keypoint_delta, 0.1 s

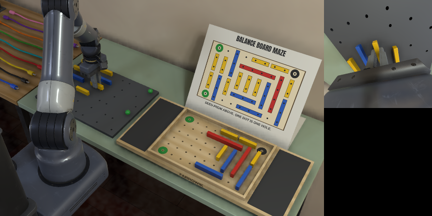R -290 1088 1321, 1 100 -1, -57 -1 -82, 11. Base. Camera 1130, -1 68 73, 100 2 0

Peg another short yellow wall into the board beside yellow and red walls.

R506474496493499491507499508 B500500500
